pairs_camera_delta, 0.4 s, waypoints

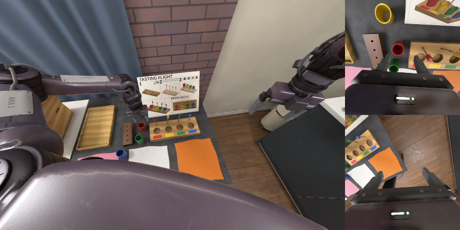R 352 -5 417, 0 55 83, 97 21 -14, 110. L -196 30 727, 0 55 84, 99 -10 7, 64. Base. Camera 752, 0 -55 -84

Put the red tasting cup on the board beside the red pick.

R: position x=+0 y=+0 z=+0 | L: position x=-18 y=+29 z=+38 rotation rx=-0.1 ry=+0.2 rz=+0.1 | base forward=+0 left=+0 turn_left=+0.0
